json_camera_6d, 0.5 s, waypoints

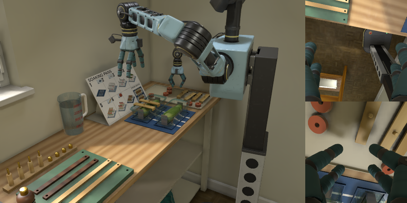R 167 -116 2000, 2 91 41, 97 8 -22, 37, tips 19 -27 131, 19 27 131, -19 27 131, -19 -27 131. L -84 -130 1170, 2 91 41, 38 -39 84, 112, tips 19 66 131, 19 -66 131, -19 -66 131, -19 66 131. Base. Camera 824, -2 -91 -41
{"right": {"position": [0.167, -0.116, 2.000], "rotation": [0.232, -0.400, 0.887, 0.973, 0.078, -0.219], "gripper": 0.037, "thumb": [0.019, -0.027, 0.131], "index": [0.019, 0.027, 0.131], "middle": [-0.019, 0.027, 0.131], "ring": [-0.019, -0.027, 0.131]}, "left": {"position": [-0.084, -0.130, 1.170], "rotation": [-0.925, -0.140, 0.355, 0.381, -0.385, 0.841], "gripper": 0.112, "thumb": [0.019, 0.066, 0.131], "index": [0.019, -0.066, 0.131], "middle": [-0.019, -0.066, 0.131], "ring": [-0.019, 0.066, 0.131]}, "base": [0.000, 0.000, 0.000]}

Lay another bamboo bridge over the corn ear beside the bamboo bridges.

{"right": {"position": [0.211, -0.104, 2.063], "rotation": [0.500, -0.366, 0.785, 0.866, 0.189, -0.464], "gripper": 0.037, "thumb": [0.019, -0.027, 0.131], "index": [0.019, 0.027, 0.131], "middle": [-0.019, 0.027, 0.131], "ring": [-0.019, -0.027, 0.131]}, "left": {"position": [-0.084, -0.130, 1.170], "rotation": [-0.925, -0.139, 0.355, 0.381, -0.386, 0.840], "gripper": 0.112, "thumb": [0.019, 0.066, 0.131], "index": [0.019, -0.066, 0.131], "middle": [-0.019, -0.066, 0.131], "ring": [-0.019, 0.066, 0.131]}, "base": [0.000, 0.000, 0.000]}
